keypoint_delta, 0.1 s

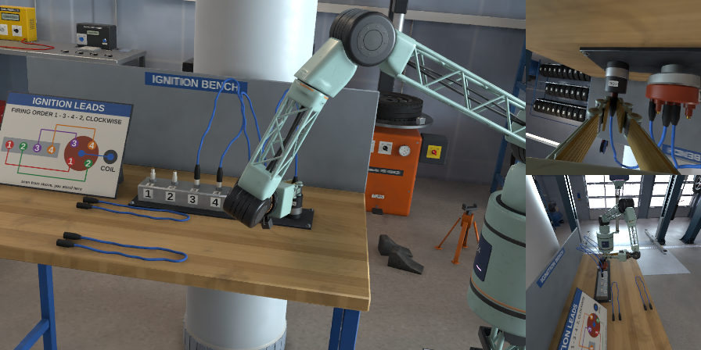R 131 582 1536, 39 18 90, -92 -1 40, 17. Base. Camera 692, 2 34 94, 100 -7 0

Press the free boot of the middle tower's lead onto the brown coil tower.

R501500500483504507513504493 B500500500
